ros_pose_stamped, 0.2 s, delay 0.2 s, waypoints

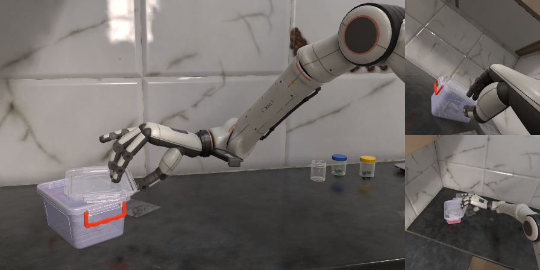R 588 571 102, -7 75 -65, -5 65 76, 23, tips 21 35 177, 29 79 178, 6 81 178, -17 83 172, -39 149 144. Camera -310 578 395, 96 -20 -22, -21 -98 0
pose: {position: {x: 0.5884, y: 0.5712, z: 0.1024}, orientation: {x: 0.038, y: -0.908, z: -0.416, w: 0.019}}
gripper: {position: 0.0233}
thumb: {thumb_x: 0.0213, thumb_y: 0.0354, thumb_z: 0.1766}
index: {index_x: 0.0295, index_y: 0.0787, index_z: 0.1785}
middle: {middle_x: 0.0056, middle_y: 0.0813, middle_z: 0.1782}
ring: {ring_x: -0.0173, ring_y: 0.0832, ring_z: 0.1722}
little: {little_x: -0.0395, little_y: 0.1492, little_z: 0.1441}

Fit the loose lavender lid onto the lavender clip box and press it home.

pose: {position: {x: 0.5879, y: 0.5716, z: 0.1033}, orientation: {x: 0.038, y: -0.908, z: -0.416, w: 0.019}}
gripper: {position: 0.0133}
thumb: {thumb_x: 0.0213, thumb_y: 0.0417, thumb_z: 0.1767}
index: {index_x: 0.0295, index_y: 0.0766, index_z: 0.1778}
middle: {middle_x: 0.0056, middle_y: 0.0769, middle_z: 0.1775}
ring: {ring_x: -0.0173, ring_y: 0.0767, ring_z: 0.1723}
little: {little_x: -0.0394, little_y: 0.1492, little_z: 0.1441}
